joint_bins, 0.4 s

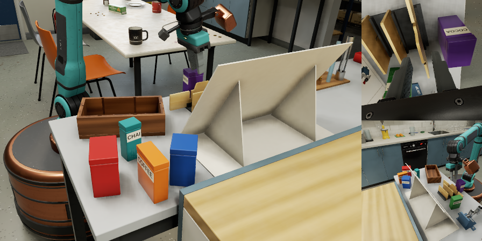R joints 21 4 94 13 78 -73, 693 -185 982, 15 18 -97, -77 64 0, 29. Base. Camera 951 -1110 1334, -27 83 -49, 94 33 3

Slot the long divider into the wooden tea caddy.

128 128 129 128 127 128 66 128 128 128
